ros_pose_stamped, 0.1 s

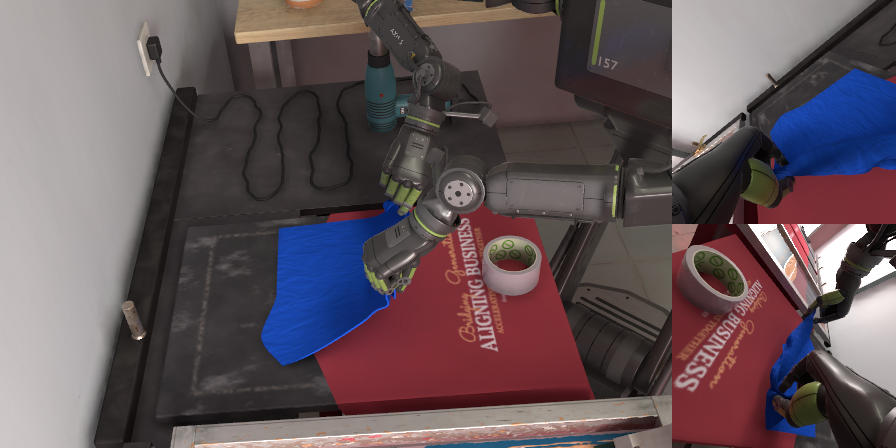R 388 -246 65, 16 -27 -95, 86 52 -1, 0, tips 17 39 123, 16 58 125, 7 45 63, -10 43 56, -22 42 51. L 567 -118 90, -1 1 -100, -75 67 1, 1, tips 15 -36 123, 16 -59 124, 7 -44 63, -10 -43 56, -22 -42 51. Camera 1164 428 946, -50 -55 -66, -68 72 -8
right_pose: {position: {x: 0.3878, y: -0.2461, z: 0.0654}, orientation: {x: 0.484, y: 0.860, z: -0.082, w: 0.137}}
right_gripper: {position: 0.0000}
right_thumb: {thumb_x: 0.0171, thumb_y: 0.0395, thumb_z: 0.1232}
right_index: {index_x: 0.0165, index_y: 0.0583, index_z: 0.1248}
right_middle: {middle_x: 0.0069, middle_y: 0.0450, middle_z: 0.0627}
right_ring: {ring_x: -0.0099, ring_y: 0.0430, ring_z: 0.0564}
right_little: {little_x: -0.0221, little_y: 0.0418, little_z: 0.0514}
left_pose: {position: {x: 0.5672, y: -0.1184, z: 0.0901}, orientation: {x: 0.409, y: -0.913, z: -0.006, w: 0.001}}
left_gripper: {position: 0.0010}
left_thumb: {thumb_x: 0.0150, thumb_y: -0.0357, thumb_z: 0.1228}
left_index: {index_x: 0.0159, index_y: -0.0588, index_z: 0.1243}
left_middle: {middle_x: 0.0066, middle_y: -0.0445, middle_z: 0.0629}
left_ring: {ring_x: -0.0100, ring_y: -0.0426, ring_z: 0.0558}
left_little: {little_x: -0.0219, little_y: -0.0416, little_z: 0.0507}

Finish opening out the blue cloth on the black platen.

right_pose: {position: {x: 0.3887, y: -0.2476, z: 0.0684}, orientation: {x: 0.501, y: 0.852, z: -0.083, w: 0.127}}
right_gripper: {position: 0.0003}
right_thumb: {thumb_x: 0.0165, thumb_y: 0.0500, thumb_z: 0.1192}
right_index: {index_x: 0.0180, index_y: 0.0472, index_z: 0.1204}
right_middle: {middle_x: 0.0069, middle_y: 0.0451, middle_z: 0.0630}
right_ring: {ring_x: -0.0100, ring_y: 0.0427, ring_z: 0.0567}
right_little: {little_x: -0.0219, little_y: 0.0418, little_z: 0.0514}
left_pose: {position: {x: 0.5690, y: -0.1189, z: 0.0968}, orientation: {x: 0.413, y: -0.910, z: -0.009, w: 0.001}}
left_gripper: {position: 0.0000}
left_thumb: {thumb_x: 0.0161, thumb_y: -0.0443, thumb_z: 0.1201}
left_index: {index_x: 0.0178, index_y: -0.0487, index_z: 0.1209}
left_middle: {middle_x: 0.0065, middle_y: -0.0446, middle_z: 0.0630}
left_ring: {ring_x: -0.0102, ring_y: -0.0425, ring_z: 0.0560}
left_little: {little_x: -0.0215, little_y: -0.0417, little_z: 0.0506}
